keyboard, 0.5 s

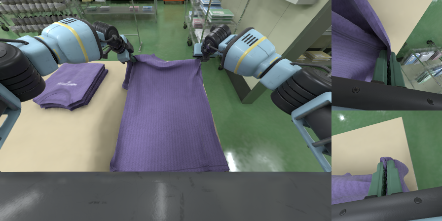R 183 350 604, -6 74 67, 100 5 3, 5. L -180 353 598, 23 81 54, -17 -52 84, 3. Base. Head 0 55. Camera 1288, 0 82 57, 100 0 0

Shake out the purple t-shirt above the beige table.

R> d9 f3 s1 k1 e1 l3 x5 L> d8 f13 w2 q1 j1 x2
